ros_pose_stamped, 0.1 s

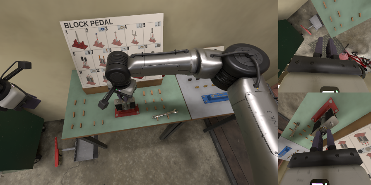R 479 16 150, 0 0 -100, 50 87 0, 15. L 470 346 203, 13 -11 -98, -65 -76 0, 15. Base. Head -8 60. Camera 226 -10 604, 49 -7 -87, -14 -99 0
right_pose: {position: {x: 0.4786, y: 0.0162, z: 0.1501}, orientation: {x: -0.259, y: -0.966, z: 0.001, w: 0.002}}
right_gripper: {position: 0.0154}
left_pose: {position: {x: 0.4702, y: 0.3455, z: 0.2029}, orientation: {x: 0.936, y: -0.342, z: 0.082, w: 0.031}}
left_gripper: {position: 0.0152}
base: {forward: 0.0000, left: 0.0000, turn_left: 0.000}
head: {pan: -0.144, tilt: 1.049}

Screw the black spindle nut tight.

right_pose: {position: {x: 0.4801, y: 0.0200, z: 0.1501}, orientation: {x: 0.000, y: -1.000, z: 0.001, w: 0.001}}
left_pose: {position: {x: 0.4704, y: 0.3457, z: 0.2031}, orientation: {x: 0.936, y: -0.342, z: 0.082, w: 0.031}}
